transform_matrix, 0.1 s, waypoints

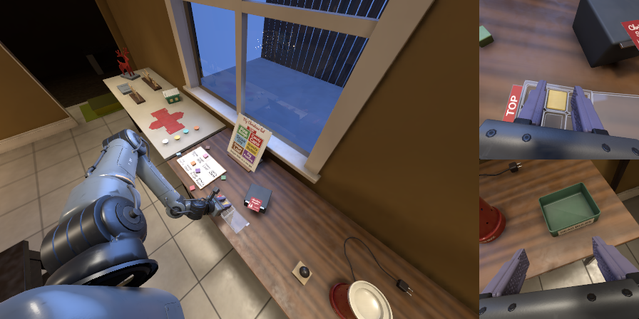R 371 -400 137, 71 -1 -71, -1 -100 0, 94. L 323 411 40, 70 12 -71, 16 -99 0, 38. Base. Head 59 51. Camera 199 66 839, 33 55 -77, 86 -51 0
right matrix: 0.709 -0.013 0.705 0.371 -0.007 -1.000 -0.011 -0.400 0.706 0.003 -0.709 0.137; gripper: 0.094
left matrix: 0.698 0.163 0.698 0.323 0.115 -0.987 0.116 0.411 0.707 0.000 -0.707 0.040; gripper: 0.038
base: 0.000 0.000 0.000
head: 1.031 0.882

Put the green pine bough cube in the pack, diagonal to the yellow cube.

right matrix: 0.712 -0.005 0.702 0.372 -0.001 -1.000 -0.006 -0.400 0.702 0.003 -0.712 0.137
left matrix: 0.697 0.172 0.697 0.322 0.122 -0.985 0.121 0.411 0.707 0.000 -0.707 0.046
base: 0.000 0.000 -0.001
head: 1.028 0.883
